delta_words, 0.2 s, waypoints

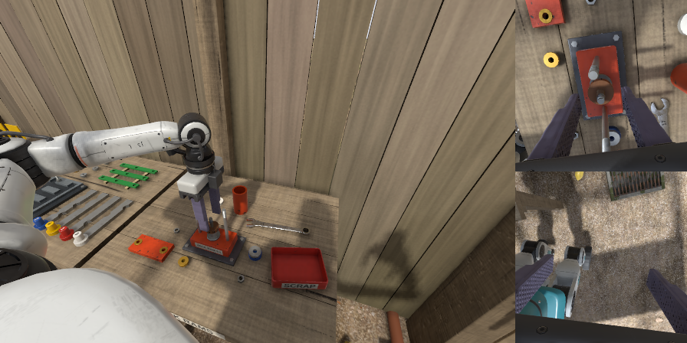R 354 184 -83, 0 100 0, 77 0 -64, 128. L -131 429 406, 0 100 0, 32 0 95, 56. Base. Camera 546, 0 56 83, 100 0 0

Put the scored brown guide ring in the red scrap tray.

R right 0 L left 1 down 16 tipaway 0 B499500500
